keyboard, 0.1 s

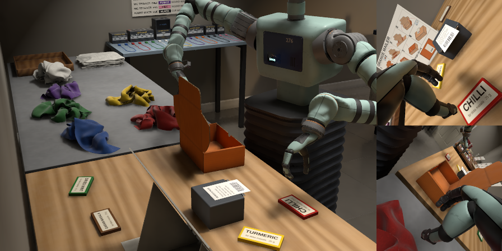R -33 543 1691, -6 100 -7, 40 -4 -92, 50, tips 13 8 104, 18 71 105, 3 71 105. L 301 569 1066, 6 98 -21, 88 5 47, 50, tips 12 -8 105, 18 -71 106, 3 -70 105. Base. Camera 686, -1 37 93, 100 2 0

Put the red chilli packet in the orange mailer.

L> d2 f1 x1
